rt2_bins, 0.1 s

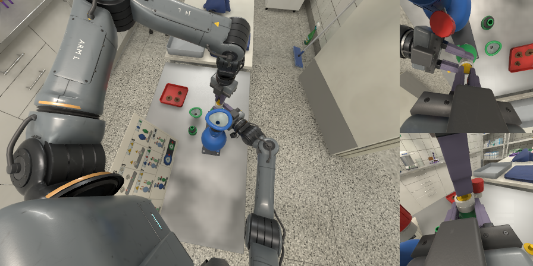R 516 273 923, 6 99 -14, 100 -6 0, 38. L 517 276 976, 0 1 -100, -18 98 1, 14. Base. Head 49 67. Camera 198 44 1507, 25 29 -92, 76 -65 0

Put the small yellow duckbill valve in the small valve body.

0 128 128 128 128 128 128 255 128 128 126 128 128 128 255 128 128 128 128 128
